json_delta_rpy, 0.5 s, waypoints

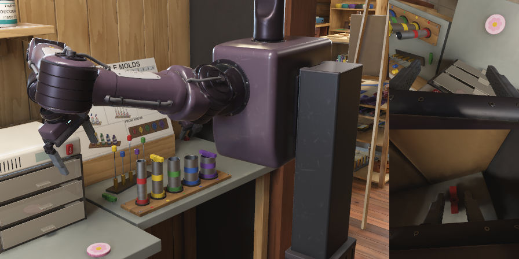R 746 -518 22, 58 -17 -80, -28 -96 0, 32. L 424 288 239, 2 -41 -91, -13 90 -41, 110. Base. Camera -532 1008 654, 60 -75 -29, -78 -63 -1

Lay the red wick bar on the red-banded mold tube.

{"right": {"position": {"x": -1.7, "y": 1.4, "z": 5.6}, "rotation": {"roll": 0.0, "pitch": -0.1, "yaw": 0.0}, "grip": 0.00}, "left": {"position": {"x": 0.1, "y": 0.1, "z": -0.1}}}
